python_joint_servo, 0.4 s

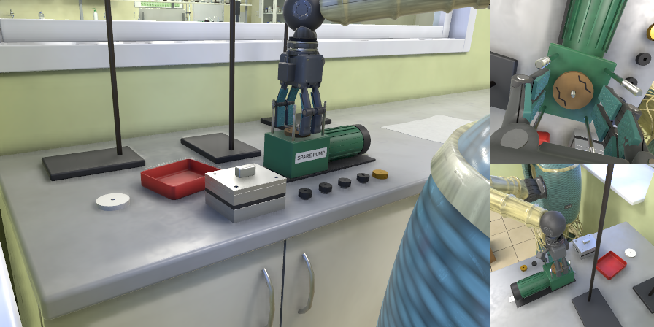R joints 143 47 44 104 -58 -81 131, 699 -301 109, 1 0 -100, -100 1 -1, 72. Torso joints 447. Camera 33 302 320, 77 -54 -32, -57 -82 2
arm.servo_j([2.503, 0.825, 0.765, 1.822, -1.015, -1.408, 2.284])
arm.gripper.move(0.072)
torso.move(0.447)

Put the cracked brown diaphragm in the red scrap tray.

arm.servo_j([2.499, 0.828, 0.763, 1.825, -1.019, -1.402, 2.279])
arm.gripper.move(0.053)
